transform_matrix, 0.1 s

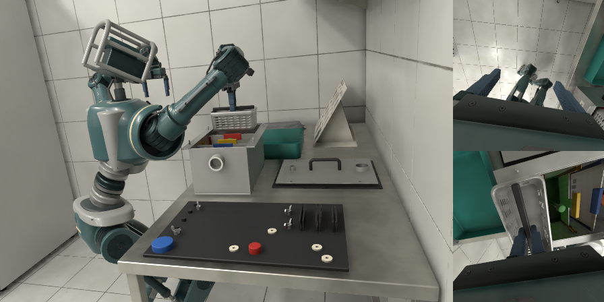R 407 -159 252, 0 0 -100, -78 -63 0, 12. L 327 329 302, 0 0 -100, 49 -87 0, 110. Base. Camera -410 -1230 464, 56 78 -27, 79 -60 -10
right matrix: 0.629 -0.777 0.002 0.407 -0.777 -0.629 0.001 -0.159 0.000 -0.002 -1.000 0.252; gripper: 0.012
left matrix: 0.870 0.492 -0.002 0.327 0.492 -0.870 -0.004 0.329 -0.003 0.003 -1.000 0.302; gripper: 0.110
base: 0.000 0.000 0.000

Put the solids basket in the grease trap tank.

right matrix: 0.629 -0.778 0.001 0.407 -0.778 -0.629 0.002 -0.159 -0.001 -0.002 -1.000 0.221; gripper: 0.000
left matrix: 0.870 0.493 -0.001 0.327 0.492 -0.870 -0.004 0.330 -0.003 0.003 -1.000 0.302
